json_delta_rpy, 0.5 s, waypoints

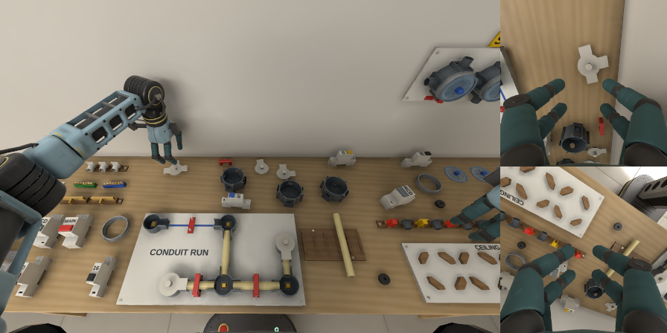R 299 -443 1071, 0 1 -100, -48 88 1, 22, tips 18 -19 131, 19 19 131, -19 19 131, -19 -19 131. L 585 252 959, -1 0 -100, 100 -8 -1, 46, tips 19 31 131, 19 -31 131, -19 -31 131, -19 31 131. Base. Head 0 52. Camera 128 -1 1477, 61 0 -79, 0 -100 0

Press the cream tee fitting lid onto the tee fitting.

{"right": {"position": {"x": -0.8, "y": 0.4, "z": 0.1}, "thumb": {"thumb_x": 0.0, "thumb_y": -0.1, "thumb_z": 0.0}, "index": {"index_x": 0.0, "index_y": 0.1, "index_z": -0.1}, "middle": {"middle_x": 0.0, "middle_y": 0.1, "middle_z": -0.1}, "ring": {"ring_x": 0.0, "ring_y": -0.1, "ring_z": -0.1}}, "left": {"position": {"x": 9.4, "y": -0.8, "z": -9.8}, "rotation": {"roll": 0.2, "pitch": -0.4, "yaw": 0.2}, "thumb": {"thumb_x": 0.0, "thumb_y": 0.2, "thumb_z": 0.0}, "index": {"index_x": 0.0, "index_y": 0.2, "index_z": 0.0}, "middle": {"middle_x": 0.0, "middle_y": 0.5, "middle_z": 0.0}}, "base": {"forward": 0.1, "left": 0.0, "turn_left": 0.0}}
